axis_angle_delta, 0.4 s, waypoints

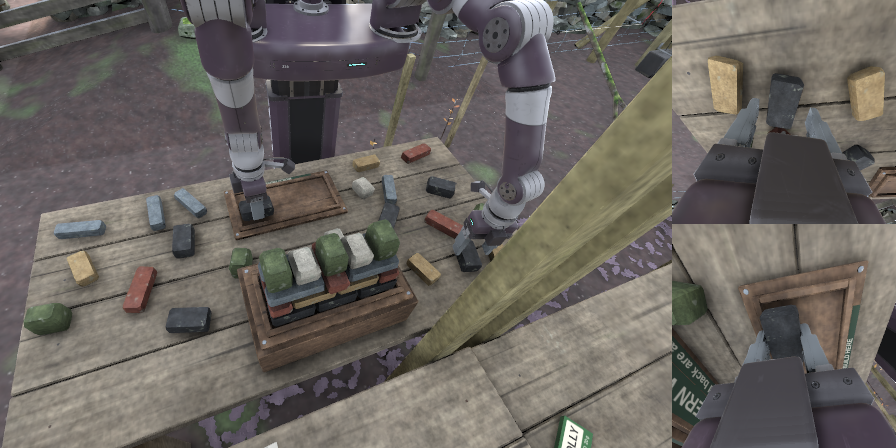R 310 -204 854, 0 0 -100, -99 -15 0, 45. L 527 308 852, -1 0 -100, -15 -99 0, 68. Base. Camera 878 -183 1513, -58 20 -79, 23 97 8

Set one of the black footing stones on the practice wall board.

right position: 0.0 0.0 -1.6; rotation: 0.31 -0.59 -0.75 0.7; gripper: 3.6
left position: 0.0 0.1 -2.7; rotation: -0.22 -0.97 0.03 0.1
base: 0.0 0.0 0.0
